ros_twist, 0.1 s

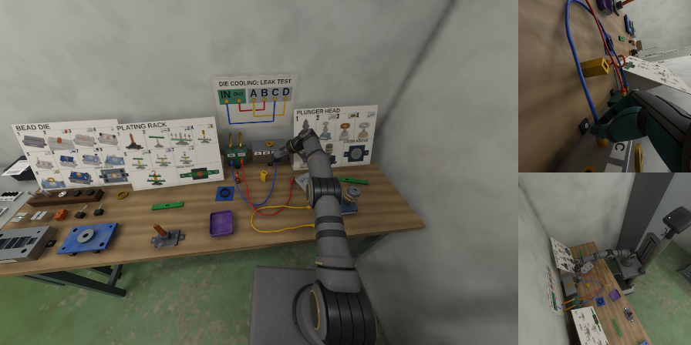R 668 115 57, 46 15 -88, -30 95 0, 0, tips 18 35 105, 14 50 107, 6 37 54. Base. Head 3 47. Camera 16 163 661, 68 4 -73, 6 -100 0

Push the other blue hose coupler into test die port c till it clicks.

twist: {linear: {x: -0.024, y: -0.003, z: -0.001}, angular: {x: 0.00, y: 0.00, z: 0.00}}
gripper: {position: 0.000}
thumb: {thumb_x: 0.000, thumb_y: 0.000, thumb_z: 0.000}
index: {index_x: 0.000, index_y: 0.000, index_z: 0.000}
middle: {middle_x: 0.000, middle_y: 0.000, middle_z: 0.000}
cmd_vel: {linear: {x: 0.000, y: 0.000}, angular: {z: 0.00}}
head: {pan: 0.00, tilt: 0.00}
